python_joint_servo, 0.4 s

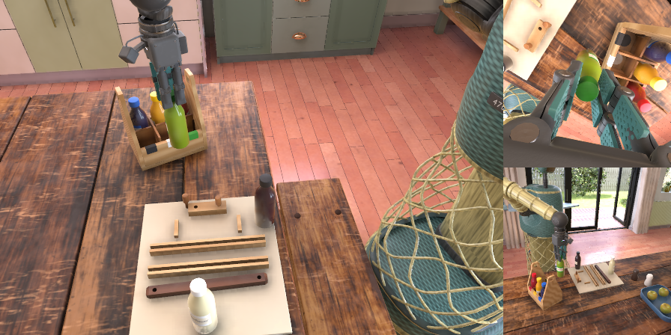R joints 132 34 35 87 -52 -69 24, 831 -305 251, -2 0 -100, 8 -100 0, 24. Torso joints 589. Camera 941 412 741, -27 -65 -71, -92 39 0
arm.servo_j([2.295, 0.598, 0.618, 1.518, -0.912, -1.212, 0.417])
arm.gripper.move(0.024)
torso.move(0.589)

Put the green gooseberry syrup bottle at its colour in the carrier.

arm.servo_j([2.371, 0.717, 0.543, 1.562, -0.951, -1.235, 0.338])
arm.gripper.move(0.020)
torso.move(0.588)
